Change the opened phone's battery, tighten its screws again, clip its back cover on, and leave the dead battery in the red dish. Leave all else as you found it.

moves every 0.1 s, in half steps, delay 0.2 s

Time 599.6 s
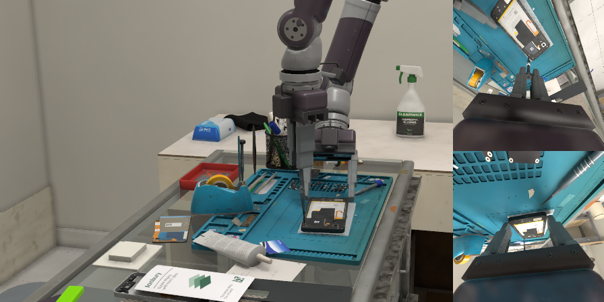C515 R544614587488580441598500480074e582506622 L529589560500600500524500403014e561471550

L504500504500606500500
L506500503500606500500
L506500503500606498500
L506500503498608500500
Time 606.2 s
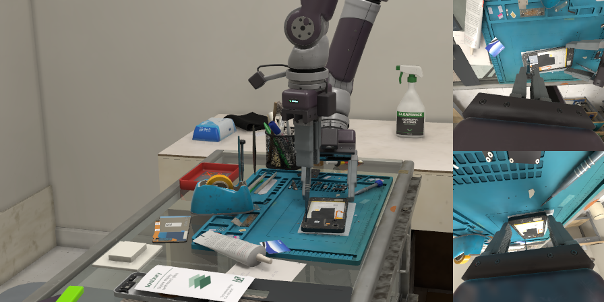C515 R544614588488580441598500480074e582506622 L532589559501600500554499584014e563470549

L502502500
L502502500
hold
L502500500
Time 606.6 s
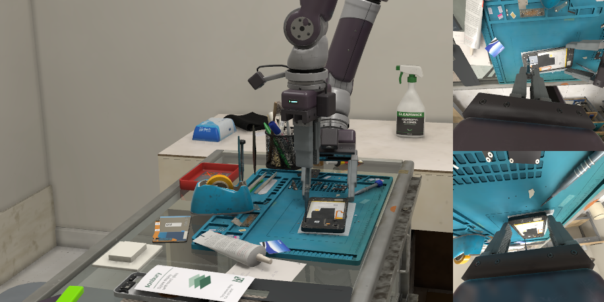C515 R544614588488580441598500480074e582506622 L532589559501600500554499584014e562470550

hold
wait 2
L502498500500506500500
L502498498500542500500
L500498496500582500500
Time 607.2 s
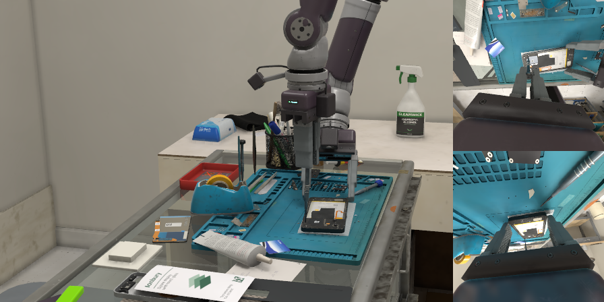C515 R544614588488580441598500480074e582506622 L532589559501600500555499583014e562470550

L500498496500602500500
L498498498500606500500
L498498500500606500500
L496498500500606500500
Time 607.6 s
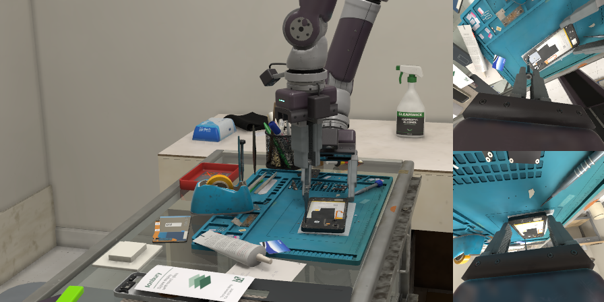C515 R544614588488580441598500480074e582506622 L531589559501600500595499532014e562470549

L498498500502606500500
L498498500502606500500
L498498502500606500500
L500498502500606500500
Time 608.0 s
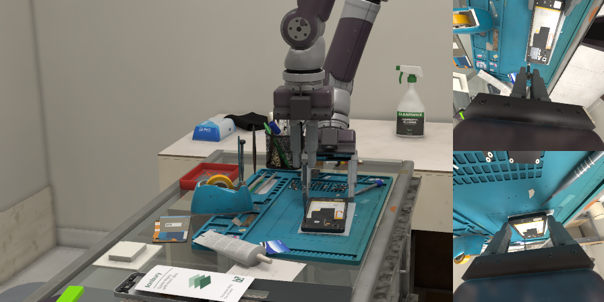C515 R544614588488580441598500480074e582506622 L530589558501600500590499457014e562470549

L500498504500608500500
L502498504500608500500
L502498504500606500500
L502498502500606500500
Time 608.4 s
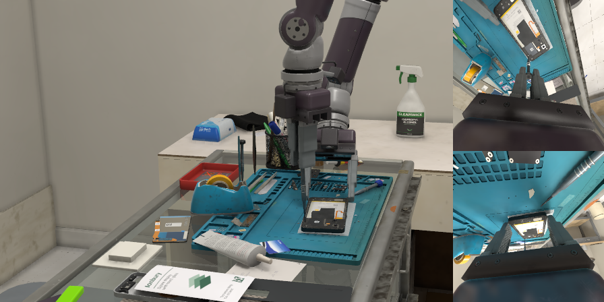C515 R544614588488580441598500480074e582506622 L530589559501600500525500403014e562471550

L502498502500606500500
L504500504500606500500
L504500504500608500500
L504498502500608500500
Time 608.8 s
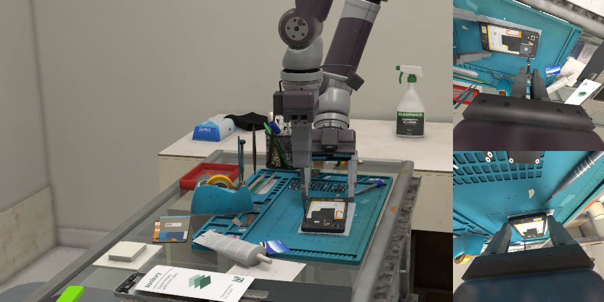C515 R544614588488580441598500480074e582506622 L530589560501600500459500409014e562471550

L504498502500606500500
L506498503500606500500
L506498503500606500500
L506498501500606500500
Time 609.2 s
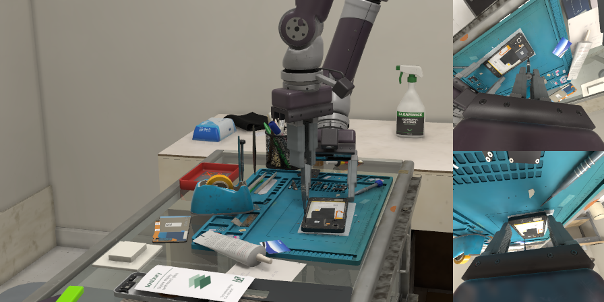C515 R544614588488580441598500480074e582506622 L530589560501600500407501464014e562471550

L504498500500606500500
L504498500500606500500
L504498500500606500500
L506498499500600500500
